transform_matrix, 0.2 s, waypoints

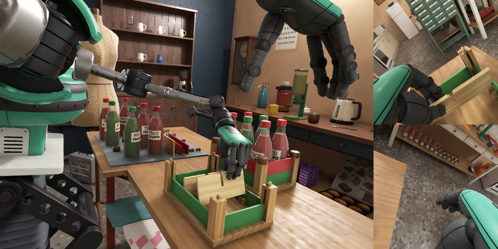R 354 -423 359, 0 1 -100, 94 -35 -1, 96, tips 15 -12 123, 21 106 124, 4 106 125, -13 107 122, -28 104 102. L 468 -176 111, -13 -26 -96, 5 96 -27, 1, tips 16 -38 125, 24 -55 125, 6 -53 125, -10 -43 56, -22 -42 51. Base. Camera 78 -663 368, 45 87 -21, 89 -45 6
right matrix: 0.352 0.936 -0.004 0.354 0.936 -0.352 0.009 -0.423 0.007 -0.007 -1.000 0.359; gripper: 0.096; thumb: 0.015 -0.012 0.123; index: 0.021 0.106 0.124; middle: 0.004 0.106 0.125; ring: -0.013 0.107 0.122; little: -0.028 0.104 0.102
left matrix: -0.990 0.052 -0.127 0.468 0.084 0.962 -0.260 -0.176 0.109 -0.268 -0.957 0.111; gripper: 0.001; thumb: 0.016 -0.038 0.125; index: 0.024 -0.055 0.125; middle: 0.006 -0.053 0.125; ring: -0.010 -0.043 0.056; little: -0.022 -0.042 0.051
base: 0.000 0.000 0.000

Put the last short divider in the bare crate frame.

right matrix: 0.352 0.936 -0.005 0.355 0.936 -0.352 0.009 -0.423 0.007 -0.008 -1.000 0.359
left matrix: -0.988 0.049 -0.144 0.469 0.088 0.956 -0.279 -0.176 0.124 -0.289 -0.949 0.102; gripper: 0.000; thumb: 0.015 -0.051 0.121; index: 0.023 -0.050 0.123; middle: 0.006 -0.047 0.122; ring: -0.011 -0.042 0.056; little: -0.021 -0.041 0.052
